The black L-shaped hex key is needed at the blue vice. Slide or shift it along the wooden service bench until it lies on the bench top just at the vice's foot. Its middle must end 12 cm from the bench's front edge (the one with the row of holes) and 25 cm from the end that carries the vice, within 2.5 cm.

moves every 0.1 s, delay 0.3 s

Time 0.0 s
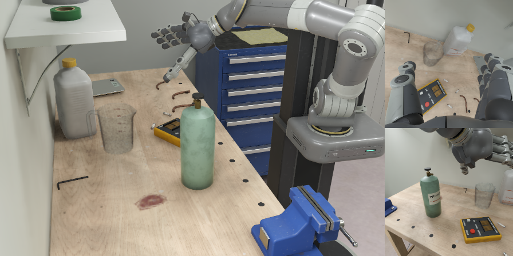C527 R481606577417555509484461591152t500408676i530590678m500590678r470590678e604564498

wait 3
Re500496500
hold
R500501500e499493499
Re498490499
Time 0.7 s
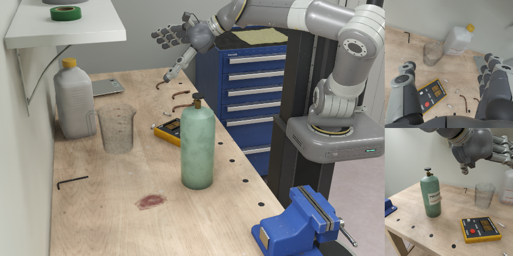C527 R481606577417555509484461591152t500408676i530590678m500590678r470590678e604564498

Re498489500
Re498489500
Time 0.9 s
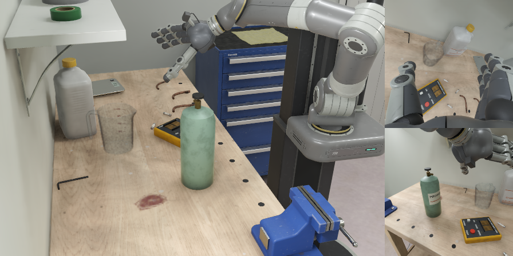C527 R481605577417555509484461591152t500408676i530590678m500590678r470590678e604563498

Re498487500
Re497485500
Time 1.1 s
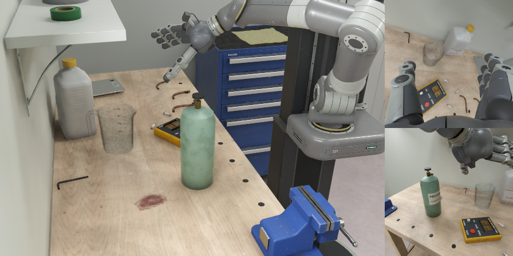C527 R480606577417555509484461591152t500408676i530590678m500590678r470590678e604561498

Re497485500
Re496484499
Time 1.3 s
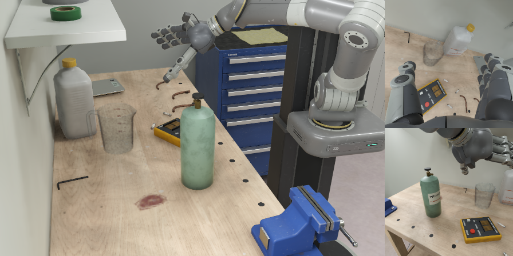C527 R481606577417555509484461591152t500408676i530590678m500590678r470590678e603559498

Re495483499
R500501500e494482500
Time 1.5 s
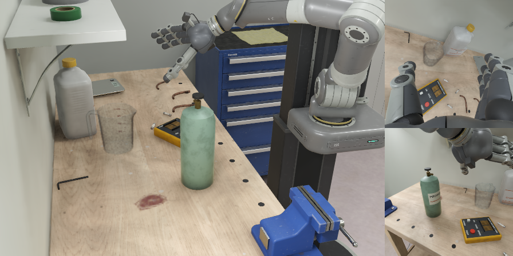C527 R481606577417555509484461591152t500408676i530590678m500590678r470590678e603555498

Re494482500
Re493483499
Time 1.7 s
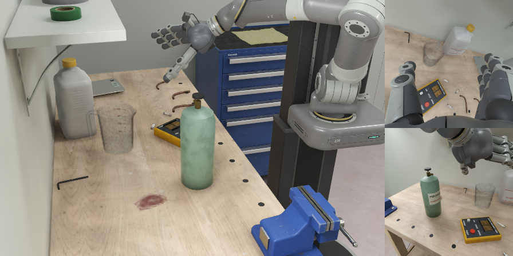C527 R481606577417555509484461591152t500408676i530590678m500590678r470590678e602552498

Re492483499
Re492483499
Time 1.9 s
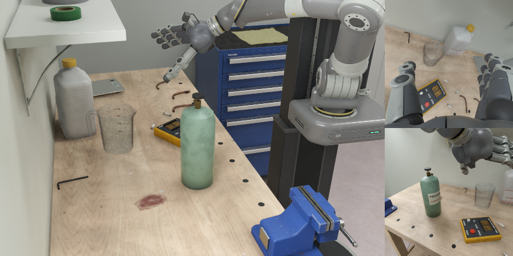C527 R480606577417555509484461591152t500408676i530590678m500590678r470590678e601548498

Re491484499
Re490485498
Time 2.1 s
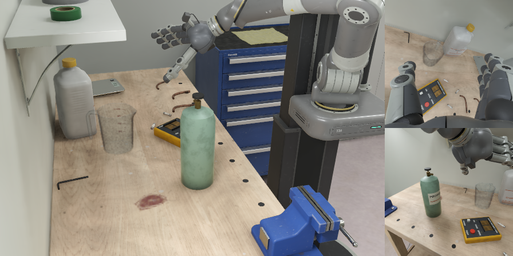C527 R480606577417555509484461591152t500408676i530590678m500590678r470590678e599544497

Re489486498
Re489487497
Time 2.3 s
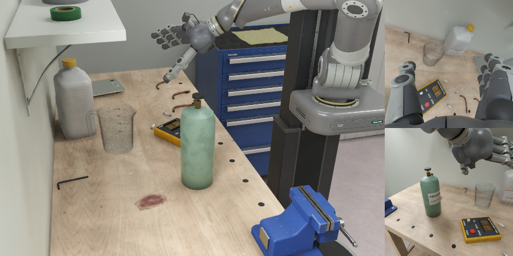C527 R480606577417555509484461591152t500408676i530590678m500590678r470590678e597540497

Re489488497
Re489488497
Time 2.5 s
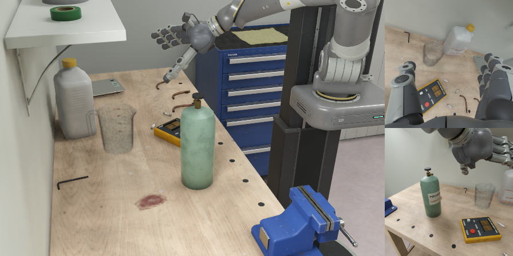C527 R481606577417555509484461591152t500408676i530590678m500590678r470590678e595537497

Re488489497
Re488490496
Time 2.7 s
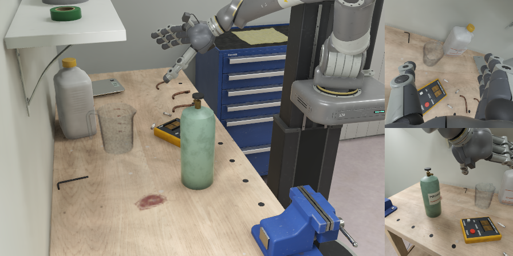C527 R480606577417555509484461591152t500408676i530590678m500590678r470590678e592534496

Re488491496
Re488491496
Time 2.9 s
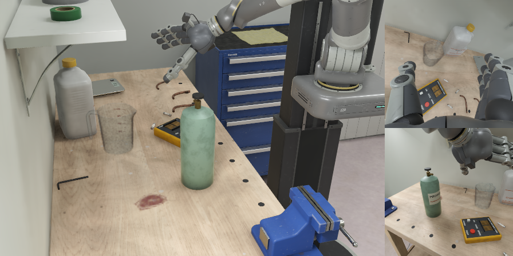C527 R480606577417555509484461591152t500408676i530590678m500590678r470590678e590531496

R500499500e487492496
R500499500e487492496
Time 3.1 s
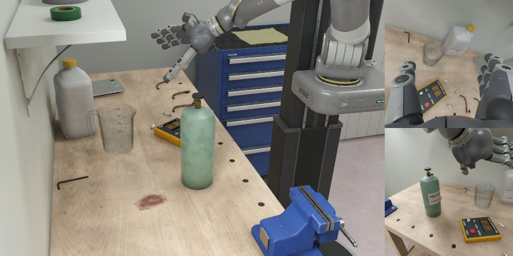C527 R480606577417555509484461591152t500408676i530590678m500590678r470590678e587529495

Re487493496
Re488495496
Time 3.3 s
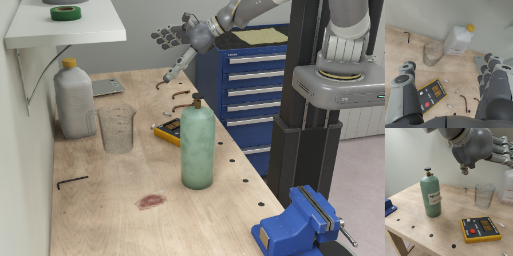C527 R481606577417555509484461591152t500408676i530590678m500590678r470590678e584527494

Re491496497
Re493496498
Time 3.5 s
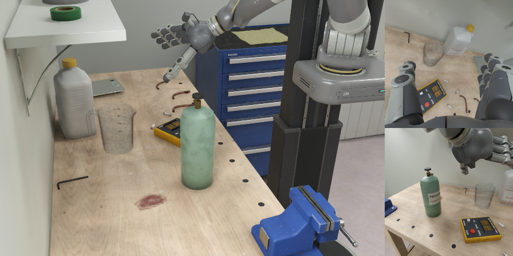C527 R480606577417555509484461591152t500408676i530590678m500590678r470590678e581526493

Re495497498
R501499500e496498499
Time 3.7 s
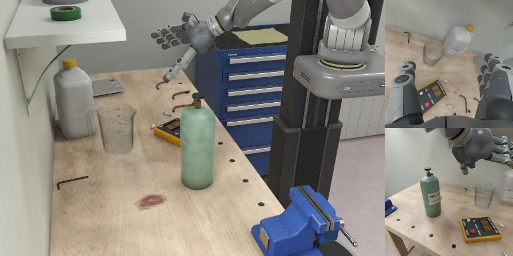C527 R480606577417555509484461591152t500408676i530590678m500590678r470590678e578524492

Re497498499
hold
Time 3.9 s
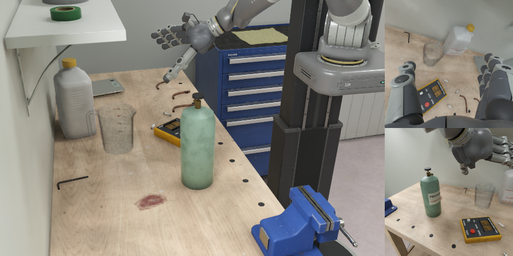C527 R480606577417555509484461591152t500408676i530590678m500590678r470590678e577524492

hold
hold
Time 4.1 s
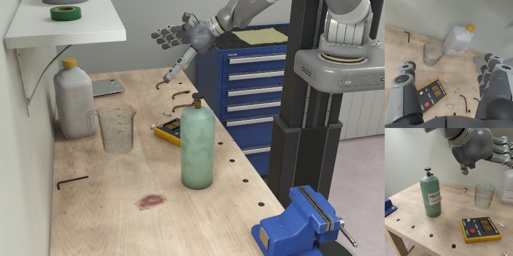C527 R481606577417555509484461591152t500408676i530590678m500590678r470590678e576523491

R500499500
hold
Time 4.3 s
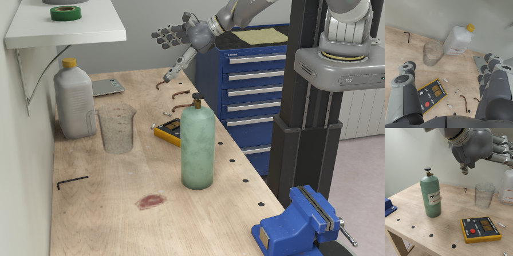C527 R481606577417555509484461591152t500408676i530590678m500590678r470590678e575523491

hold
Ri500501499r500501499
Ri500509496r500509496
Ri500517491r500517491
Ri500527485r500527485
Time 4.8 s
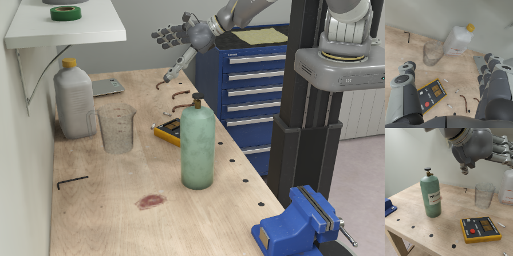C527 R481606577417555509484461591152t500408676i530590678m500590678r470590678e575523491

Ri500520488r500520488
Ri500516489r500516489
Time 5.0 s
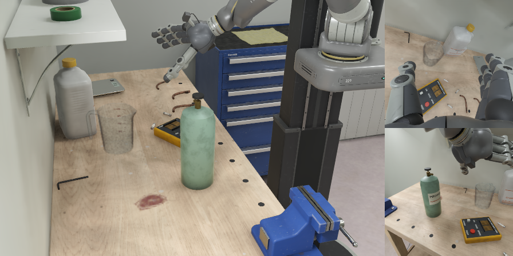C527 R481606577417555509484461591152t500408676i530595676m500590678r470595676e575523491

Ri500510492r500510492
hold
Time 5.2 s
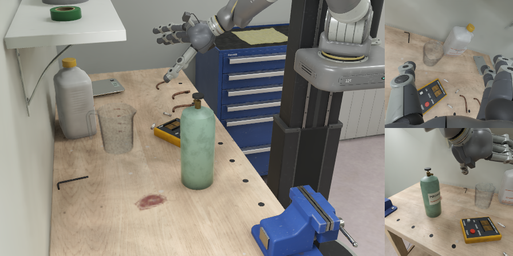C527 R481606577417555509484461591152t500407676i530612667m500590678r470612667e575523491

hold
R497501496t500505500m500495500
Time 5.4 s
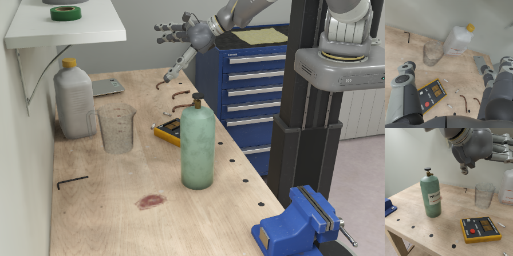C527 R481606577417555509484461591152t500407676i530620661m500590678r470620661e575523491

R493502490t500509500m500491500
R487503482t500511500m500489500
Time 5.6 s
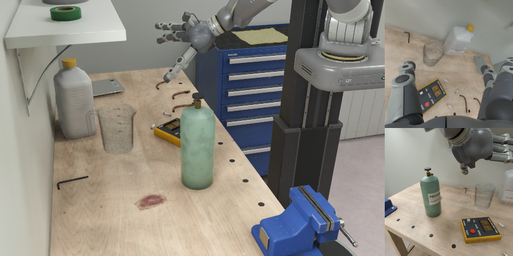C527 R481606577417555509484461591152t500407676i530623659m500590678r470623659e575523491

R482505476t500503501i500501499m500496502r500501499
R478508468t500512503i500499501m500480504r500499501
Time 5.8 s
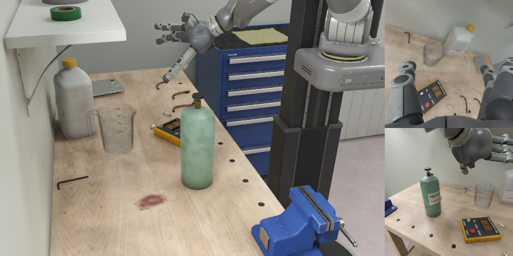C527 R480606576417555508484461591152t500410676i530623659m500587679r470623659e576523491

R475511463t500503499i500502498m500494499r500502498
R473514460501498499500t500508499i500502498m500495498r500502498e506513489
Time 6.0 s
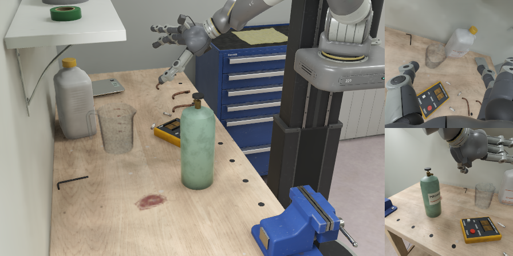C527 R476607571417555508483461591139t500417676i530623659m500580679r470623659e577525489

R474516460503495498500t500506498m500498497e502510493
R474518460504493496500t500507499m500492499e498508496
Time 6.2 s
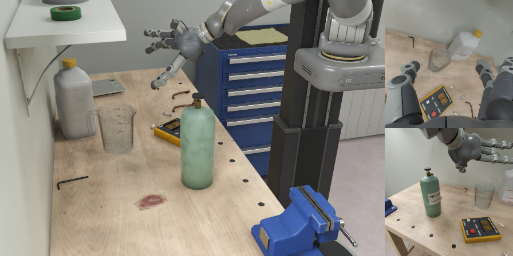C527 R471609564417555508483461591129t500420678i530622659m500572681r470622659e579528486

R475520461505492494500t500508499m500490499
R475522462504492493500t500509499m500489499
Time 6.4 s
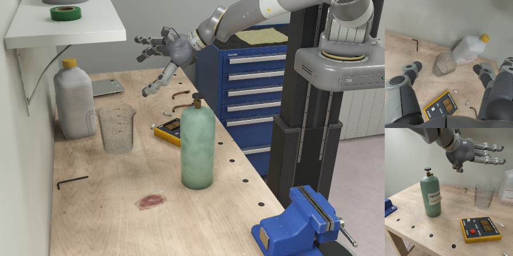C527 R465612555418556507481460590124t500423677i530622659m500571679r470622659e581531483

R475523463503494492500t500508500m500489500
R476525464503496492500t500507500m500488500
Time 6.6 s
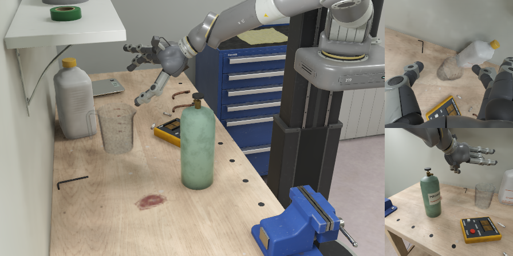C527 R459617546419559505474458587114t500428676i530622660m500566678r470622660e581533482

R477527465502497491500t500507500m500487498
R477529466500499490500t500508500m500488494
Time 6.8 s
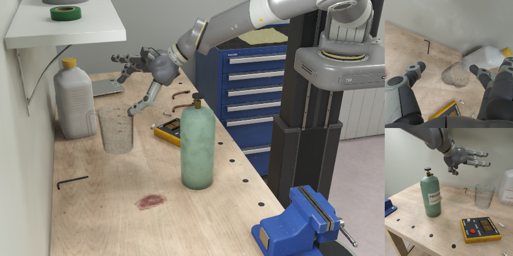C527 R453622537423563502467457584103t500433676i530622660m500559678r470622660e578534483

R476530469499501491500t500509500m500488488
R476530473498502491500t500509500m500487485
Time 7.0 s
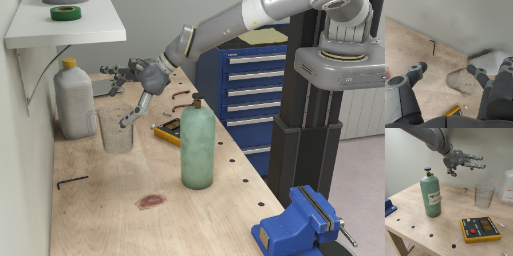C527 R448629529427568502462458582093t500436676i530622660m500552678r470622660e575534485

R478530476497503491500t500509500m500489488e475526506
R476533480496505490500t500510495m500490493e478544498
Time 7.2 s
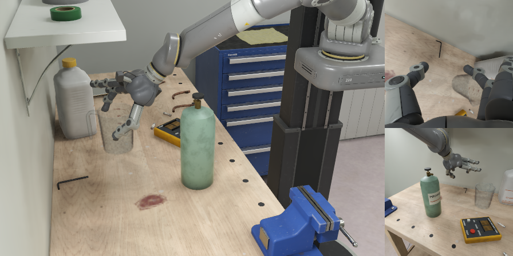C527 R442635522432574501459461582080t500440676i530622660m500544674r470622660e569533489

R475538483494507489500t500512490m500491498e473552502
R473539494493508489500t500512485m500488499
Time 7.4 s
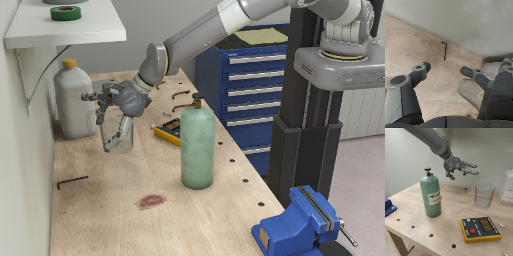C527 R437642516437578501458465584066t500445676i530622660m500535664r470622660e562534493

R473540504492508490500t500512485m500495500
R476533512493507493500t500510490m500495500
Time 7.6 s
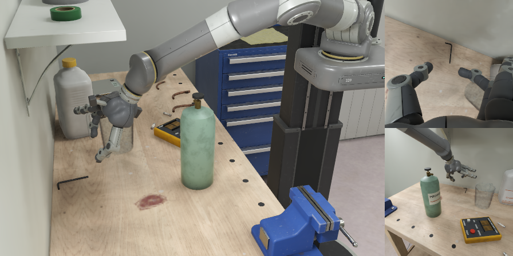C527 R431650511444583501459471587054t500452674i530622660m500529660r470622660e557544492

R481525517495505495500t500508495m500497500
R487515516t500506499
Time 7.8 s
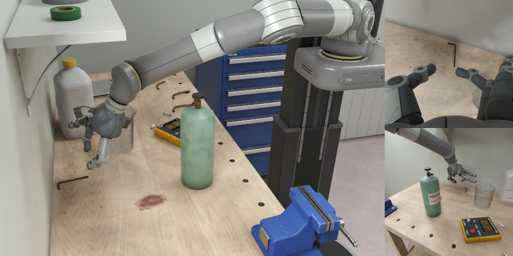C527 R425660510452588500463479591039t500460665i530622660m500523660r470622660e550556495

R491508513t500505501m500498500
R496503507499500500500t500507501
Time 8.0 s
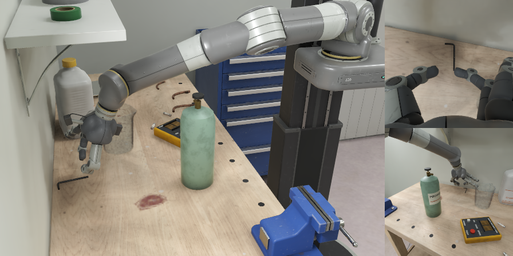C527 R420667514456590499467485593031t500467658i530622660m500521660r470622660e543565502

hold
R500500500t500505500
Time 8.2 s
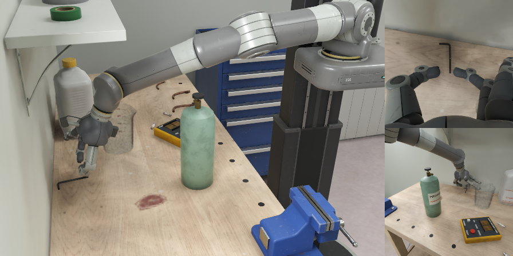C527 R418670517458591498468487594026t500470657i530622660m500519660r470622660e538569507

Rt500504500
Rt500501499m500498499
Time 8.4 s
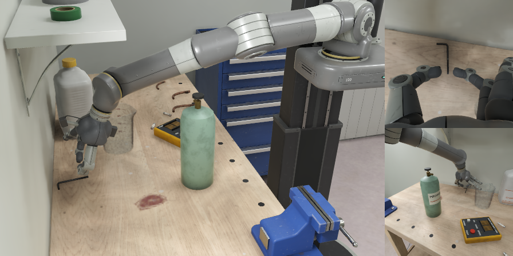C527 R417670518458591498468487594022t500473658i530622660m500519660r470622660e537570508

R499503501t500501500m500500501
R497507500t500502499m500496499
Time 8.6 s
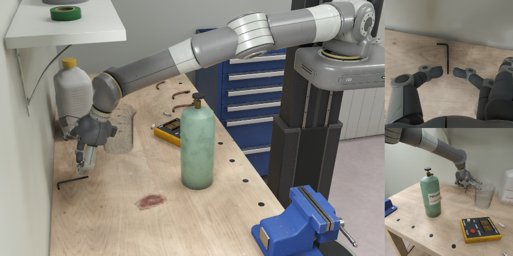C527 R417670518458591498468487594020t500476658i530622660m500519660r470622660e537570509

R495515501t500507497i500499501m500489495r500499501
R494521501t500502500i500504497m500501500r500504497
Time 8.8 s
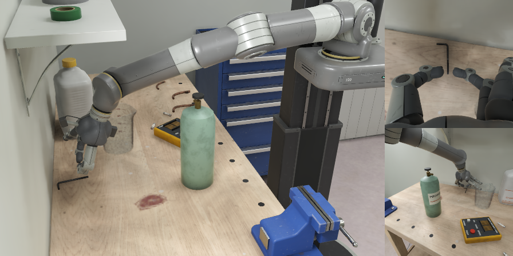C527 R417670518458591498468487594018t500477658i530622660m500518660r470622660e537570509

R495521501
R496517501i500503497r500503497
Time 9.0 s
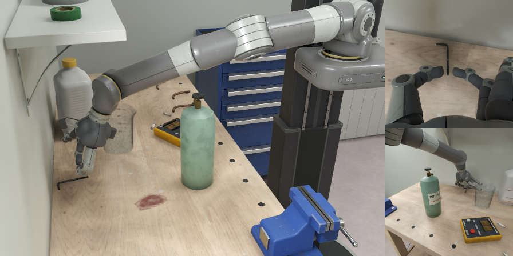C527 R416673518458591498468487594016t500478657i530622660m500517660r470622660e536571509

R498513501
R500509500i500502498r500502498
